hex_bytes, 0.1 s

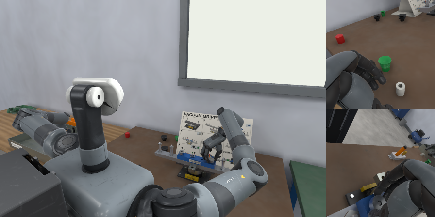R 238 524 768, -1 100 1, -99 -1 -15, 23, tips 17 26 124, 25 65 125, 6 65 125, -13 40 66. L -508 595 971, 31 87 -38, -79 1 -61, 37, tips 17 -20 123, 26 -73 125, 6 -73 124, -13 -40 67. Base. Camera 648, 0 31 95, 100 1 0

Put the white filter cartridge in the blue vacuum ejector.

800800800805803966ECF80C8AA7D17FC7C37E18007C87DC8037F87ED8008008008008008009DC800800800800800800800800800800800800800800800
